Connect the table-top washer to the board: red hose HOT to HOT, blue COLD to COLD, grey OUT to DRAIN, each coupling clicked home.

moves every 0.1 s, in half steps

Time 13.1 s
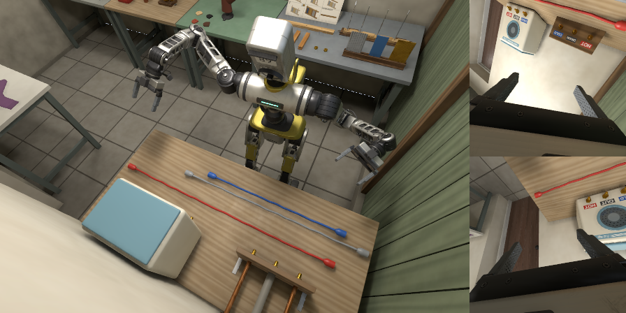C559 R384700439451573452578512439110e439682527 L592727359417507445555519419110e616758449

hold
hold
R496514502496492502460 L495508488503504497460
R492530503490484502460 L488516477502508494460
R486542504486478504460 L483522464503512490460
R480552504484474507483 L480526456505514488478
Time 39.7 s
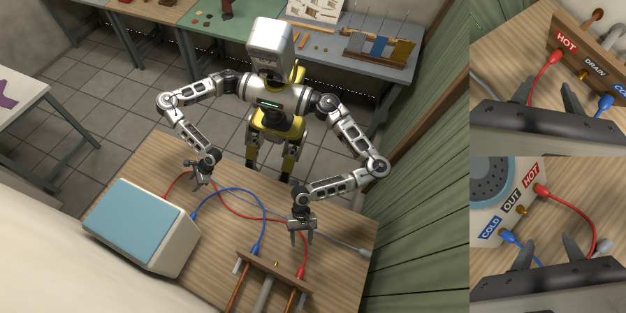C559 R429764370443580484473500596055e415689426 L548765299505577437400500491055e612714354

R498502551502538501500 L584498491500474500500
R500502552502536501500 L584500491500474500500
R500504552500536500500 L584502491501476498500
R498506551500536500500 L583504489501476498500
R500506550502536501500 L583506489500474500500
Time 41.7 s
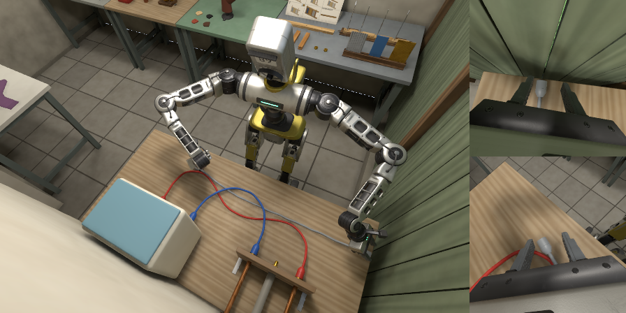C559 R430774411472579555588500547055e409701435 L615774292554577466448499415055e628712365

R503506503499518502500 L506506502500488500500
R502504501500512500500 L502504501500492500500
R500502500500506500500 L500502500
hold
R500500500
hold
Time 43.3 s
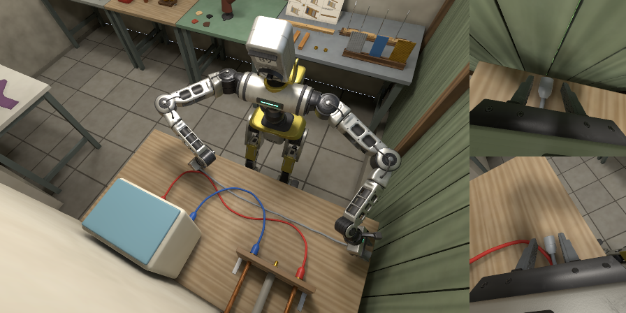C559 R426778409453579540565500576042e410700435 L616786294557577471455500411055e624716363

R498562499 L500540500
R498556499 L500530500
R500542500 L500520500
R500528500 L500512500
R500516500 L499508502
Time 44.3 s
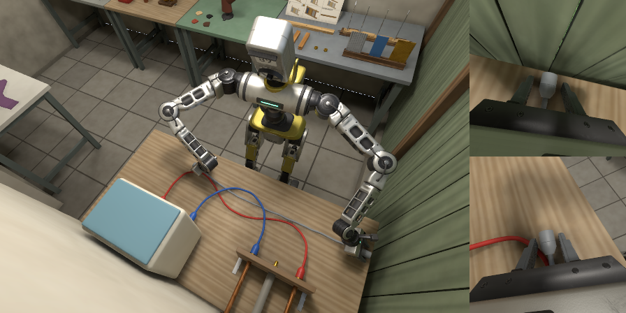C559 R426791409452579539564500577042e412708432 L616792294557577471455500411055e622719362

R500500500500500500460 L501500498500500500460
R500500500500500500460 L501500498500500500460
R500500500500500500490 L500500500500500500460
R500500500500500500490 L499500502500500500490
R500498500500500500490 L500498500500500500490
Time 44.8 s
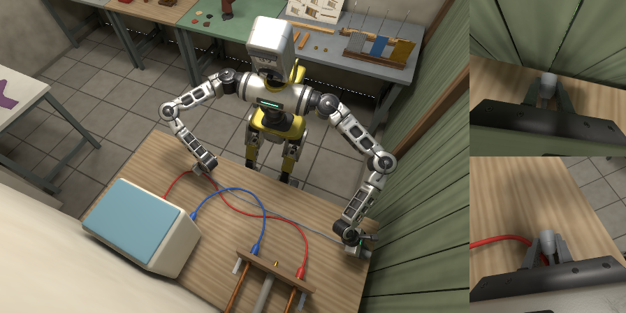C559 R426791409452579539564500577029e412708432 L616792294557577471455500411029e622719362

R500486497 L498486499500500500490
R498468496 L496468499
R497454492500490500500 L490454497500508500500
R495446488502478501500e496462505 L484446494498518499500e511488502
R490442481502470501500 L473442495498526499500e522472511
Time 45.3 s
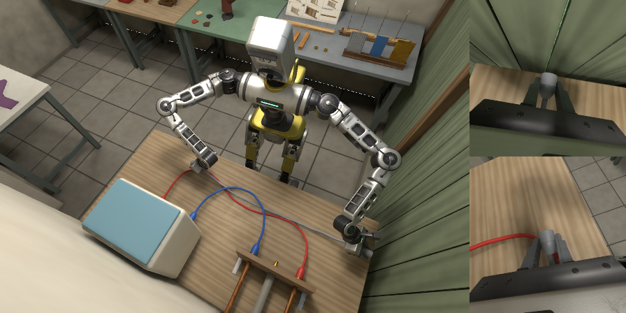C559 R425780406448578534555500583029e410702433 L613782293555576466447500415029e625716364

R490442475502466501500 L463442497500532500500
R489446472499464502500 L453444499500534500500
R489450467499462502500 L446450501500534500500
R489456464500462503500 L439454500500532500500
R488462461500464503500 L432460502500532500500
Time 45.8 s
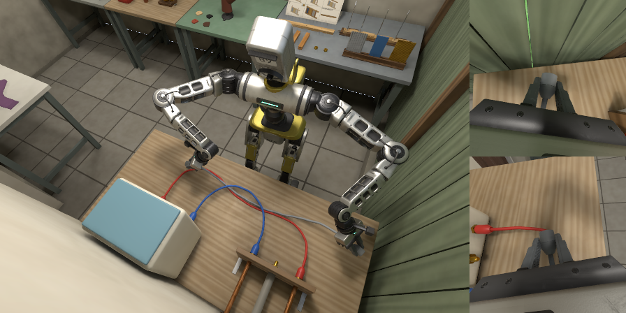C559 R422767399439578516527501596029e410693435 L600769293543576452425500433029e629710366

R488470458500464500500 L426468503499534502500
R490476457500462500500 L422474505499534502500
R488480456499462502500 L418478506500534500500
R489484454499462502500 L414482508500532500500
R489490454499462502500 L414490508500532500500
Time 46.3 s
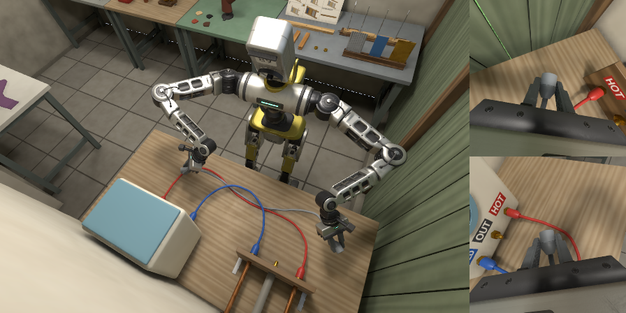C559 R419761386437577492488501599029e409689438 L577762294524576439407500463029e626710363

R491496452499462502500 L414494508500534500500
R491500452499462502500e499492507 L416498509499534502500
R489504454500464500500 L416502509499532502500
R491510455500464500500 L416508509500534500500
R492514457499462502500e490520518 L418514509500534500500
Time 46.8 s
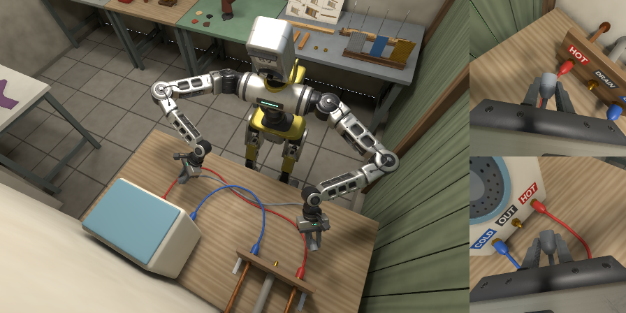C559 R417762373442576470455501589029e409687440 L554762296504575435400500494029e619712358

R494518458499462502500e490526518 L423518507499534502500e473502485
R494522461500462500500 L427520508499534502500e475502486
R494526461499462502500 L432522505500532500500e474510488
R495530466499462502500 L438530505500532500500
R495534469500462500500e494524513 L445532503499534502500
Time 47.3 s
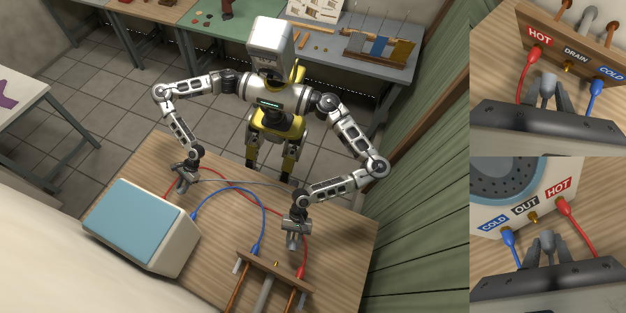C559 R415769363455575452427500568029e407692443 L535769298483575436403500525029e612714355

R498536472500462500500e492532519 L455536503499534502500
R498534477499468502500 L465534501500530500500
R499530483499472502500 L476530500500524500500
R499526489500480500500e498520506 L484526500500518500500
R500524494500490500500e498526506 L491526498500510500500e497506500
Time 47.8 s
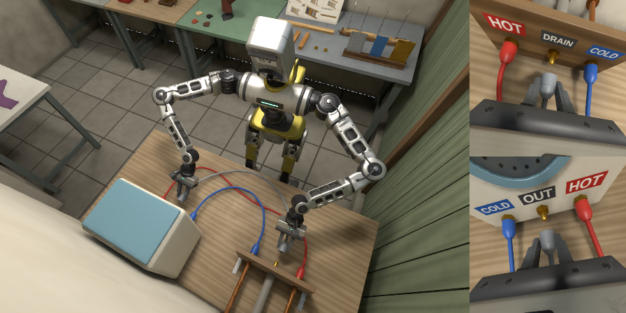C559 R415777358468575442412500547029e406699446 L528777298469575441411500546029e610717354

R498518496e499520504 L495518496
Re500508500
hold
hold
R494504492504500498500 L497508492501500498500
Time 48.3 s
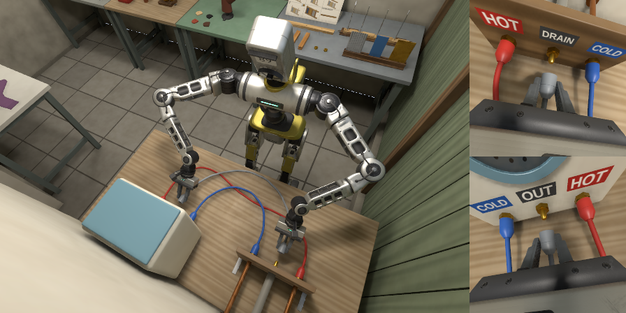C559 R414779357469575442412500547029e405702446 L527779297469575441411500546029e609718354

R489506482507500495500 L490516481503500497500
R487506475507500495500 L485516477
R488506474 L485512477501500498500
R490502478503500500500 L488506480
R492500485501500498500 L492502482501500498500
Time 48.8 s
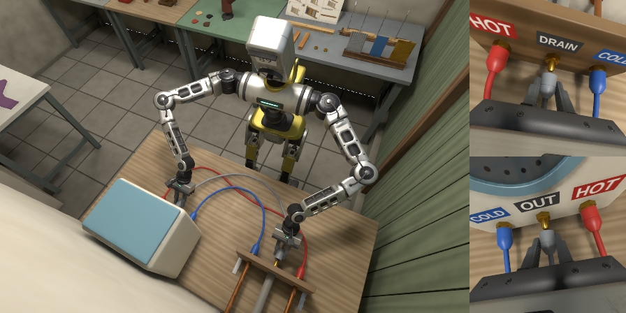C559 R411781351471578445412500547029e407701440 L524782291470576443411500546029e603719352

R492500488 L493500486
R492500488 L493500489
R495500488 L493500489
R495500488 L493500489
L497500492
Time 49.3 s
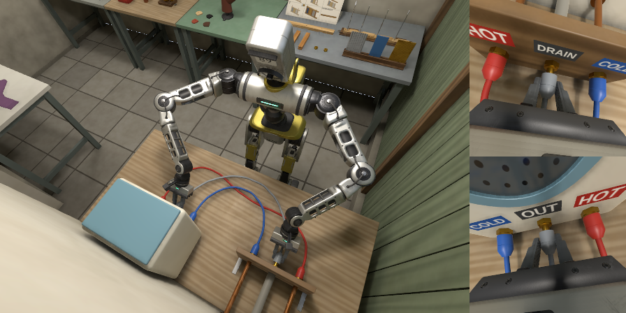C559 R410781348471579445412500547029e408701438 L522782288471577443411500546029e600719351

hold
hold
R495500490 L497500492
R490500484 L492500485
R487500478 L488500480
R487500478 L488500477
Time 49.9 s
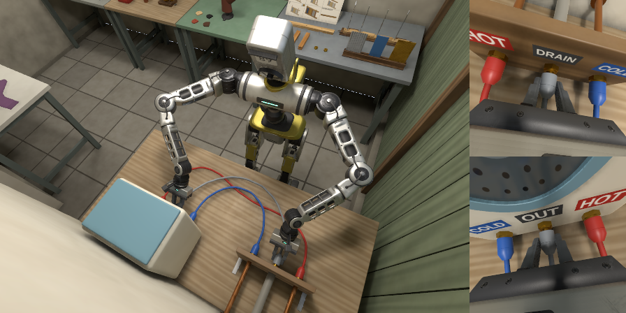C559 R409781347472579446412500547029e409701436 L521782287471577443411501546029e598719350

R487498475 L488500477
R484500473 L487502475
L487502475
hold
hold
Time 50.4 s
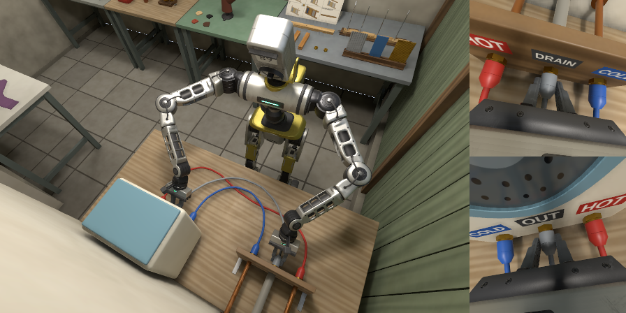C559 R408781345472580447412500547029e410701435 L521782286471578444411501546029e596719350

R495498490 L497500492
R500498500 L500500500
R502498504 L503500505
R503498508 L503500508
L503500508
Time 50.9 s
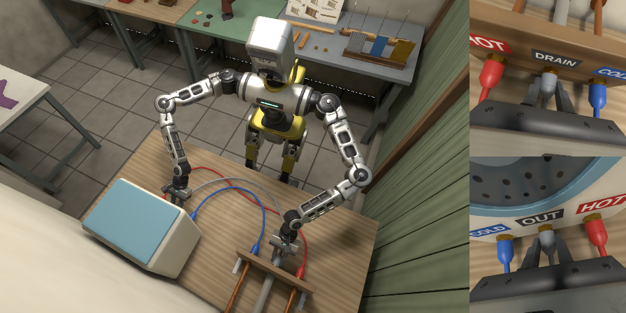C559 R408781345471578445412500547029e409701436 L521782286471577443411501546029e598719350

hold
hold
R502500507501500498526 L505500507502500501526
R503500505 L503500505
R500498503 L502498501500500500500
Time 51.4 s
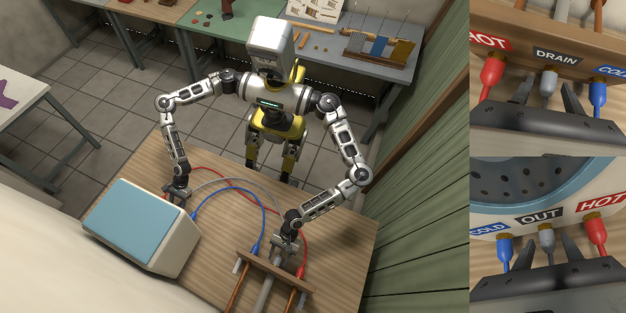C559 R409781346472579445412501547055e409701437 L521782287470576443411500546055e599719350

R498498499
R502488504 L500488503
R507472511 L507472511
R512454520e492470525 L513454522
R516444530e490464533 L516444530
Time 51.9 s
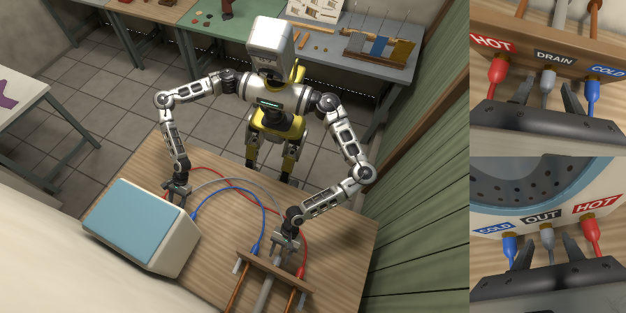C559 R410775348472579445412501547055e408698440 L523777289470576443411500546055e602717351

R521438539 L521438539
R525436548 L525434548
R530438554 L530438554
R531444559 L531444556
R528456553 L528456553
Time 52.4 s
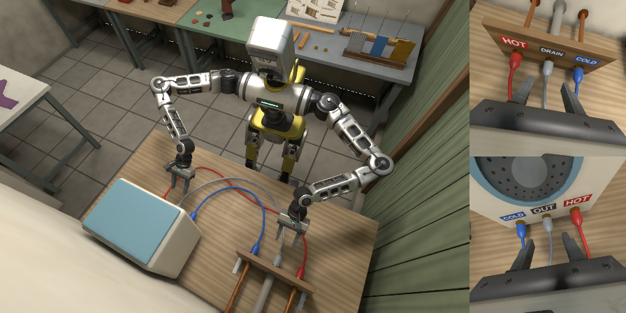C559 R417758362472579445412501547055e404691454 L530760302470576443411500546055e614710355

R525470545502500501500 L523470546
R518482534 L518482534
R512488523 L515488523
R507494511 L508494512
hold
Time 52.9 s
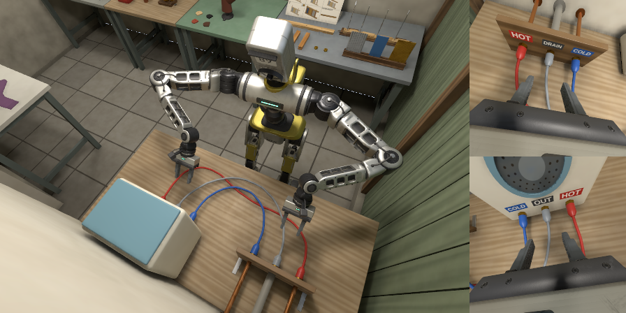C559 R421753370471579445412500547055e404690461 L534755311470576443411500546055e620708358

R500500500 L498502499
hold
hold
hold
L500500500
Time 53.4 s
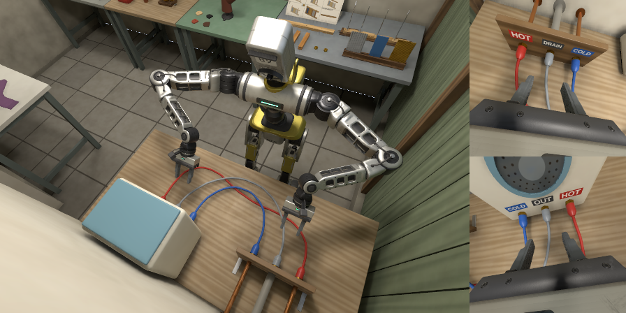C559 R421753370471579446412500547055e404690461 L534755310470577443411500546055e620708358

hold
hold
hold
hold
hold
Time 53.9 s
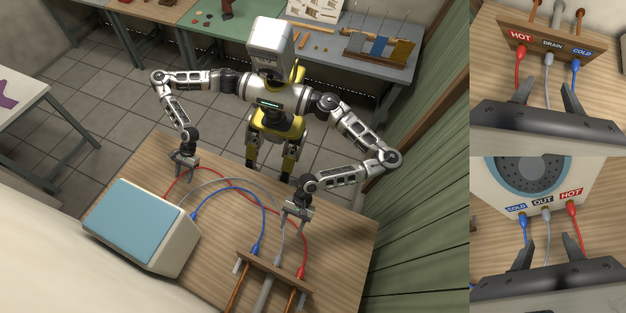C559 R421753370471579446412500547055e404690461 L534755310470577443411500546055e620708358

done
